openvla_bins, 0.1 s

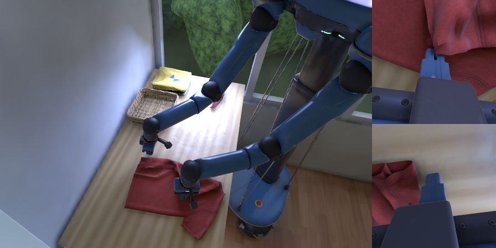R -178 137 1215, -15 57 81, 16 -79 59, 0. L -10 298 1042, -12 60 79, 99 2 14, 2. Base. Camera 1036, 3 -66 -75

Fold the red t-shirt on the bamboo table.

128 128 128 128 128 128 1 130 121 122 132 123 131 3 128 128 128
